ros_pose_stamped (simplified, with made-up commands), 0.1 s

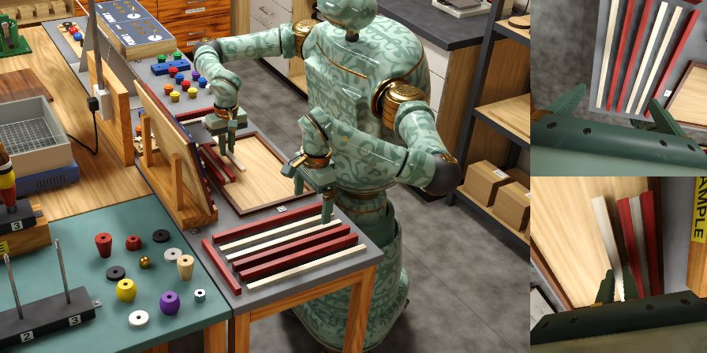R 448 -77 47, -1 1 -100, 100 1 -1, 15. L 439 371 157, -2 -1 -100, 1 -100 1, 110. Base. Camera 1143 1408 1101, -40 -72 -57, -88 47 3
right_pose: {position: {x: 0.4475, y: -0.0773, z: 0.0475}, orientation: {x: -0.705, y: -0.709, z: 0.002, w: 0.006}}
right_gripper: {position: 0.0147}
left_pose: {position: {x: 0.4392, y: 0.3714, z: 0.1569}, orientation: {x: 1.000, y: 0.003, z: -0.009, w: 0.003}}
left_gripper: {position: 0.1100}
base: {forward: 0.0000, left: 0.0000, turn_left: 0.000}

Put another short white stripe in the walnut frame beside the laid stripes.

right_pose: {position: {x: 0.4481, y: -0.0772, z: 0.0430}, orientation: {x: -0.705, y: -0.709, z: 0.002, w: 0.006}}
right_gripper: {position: 0.0000}
left_pose: {position: {x: 0.4393, y: 0.3716, z: 0.1568}, orientation: {x: 1.000, y: 0.003, z: -0.009, w: 0.003}}
base: {forward: -0.0001, left: -0.0002, turn_left: 0.000}
